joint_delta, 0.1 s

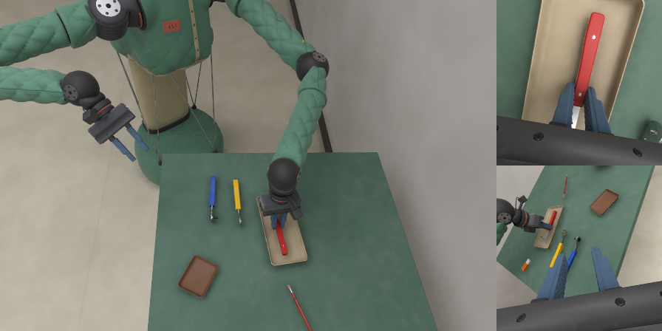R joints 60 92 -46 134 -108 50 60, 648 -433 1085, 79 24 -57, 2 -94 -35, 33. L joints 82 5 -79 64 -110 83 32, 964 -170 870, 23 -11 -97, -43 -90 -1, 15. Torso joints 554. Camera 1231 -591 1854, -41 40 -82, 60 79 8

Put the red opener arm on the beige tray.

L500500500500500501500511
